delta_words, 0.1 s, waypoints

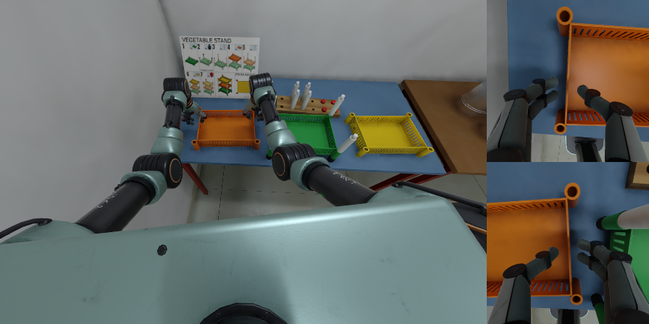R 56 624 565, -2 97 23, 100 2 1, 28, tips 0 -23 145, 12 22 146, -12 22 147. L -230 624 541, 1 98 22, 100 -2 1, 28, tips 0 23 145, 12 -22 147, -12 -22 147. Base. Camera 724, 0 89 45, 100 0 0

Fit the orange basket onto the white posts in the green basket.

R right 2 down 18 near 1 tipaway 0 close 1t500500500i500500500m500500500 L right 2 down 19 near 1 tipaway 0 open 1t500500501i500500500m500500500 B500500500
